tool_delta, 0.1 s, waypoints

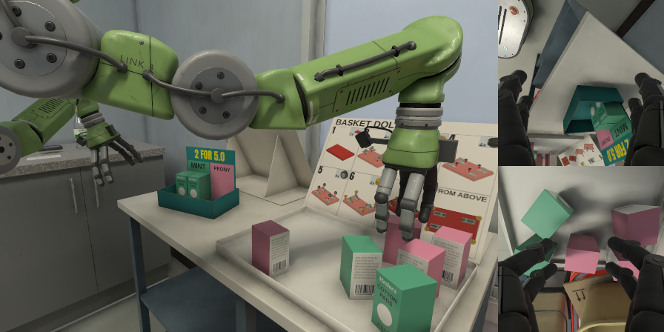R 249 190 427, 0 100 2, 71 -1 71, 66, tips 18 -41 147, 18 41 147, -18 41 146, -18 -41 146. L -392 204 844, 36 93 10, 23 -19 95, 126, tips 19 74 147, 18 -74 146, -18 -74 146, -18 74 147. Base. Camera 320, 0 23 97, 100 1 0

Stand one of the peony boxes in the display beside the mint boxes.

R491501500500499506501t500500500i500501500m500500500r500500500 L501500500500500500499t499500499i500500501m500500500r500500500 B499501500
